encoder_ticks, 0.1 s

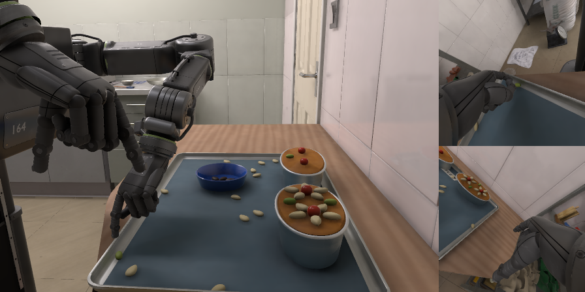R joints 117 88 -96 132 82 -76 39, 419 -310 1165, 0 0 -100, 99 13 0, 61, tips 12 -11 103, 13 89 104, 5 36 62, -8 33 55, -18 33 50. L joints 93 14 -106 105 102 -48 -28, 362 -85 983, 5 13 -99, 38 92 14, 0, tips 28 -67 79, 25 -93 102, 5 -33 55, -9 -32 50, -19 -31 46. Torso joints 784. Base. Camera 607 -600 1273, -19 94 -28, 98 19 -2
3383,3047,958,3552,2985,1187,2491,61,12,-11,103,13,89,104,5,36,62,-8,33,55,-18,33,50,3101,2211,845,3248,3210,1500,1728,0,28,-67,79,25,-93,102,5,-33,55,-9,-32,50,-19,-31,46,784,0,0,2048

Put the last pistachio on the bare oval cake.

3383,3047,958,3551,2985,1187,2491,61,12,-10,104,13,89,104,5,36,62,-8,33,55,-18,33,49,3094,2209,839,3244,3203,1505,1727,0,28,-66,79,24,-93,102,5,-33,54,-9,-31,49,-18,-31,46,784,0,0,2048
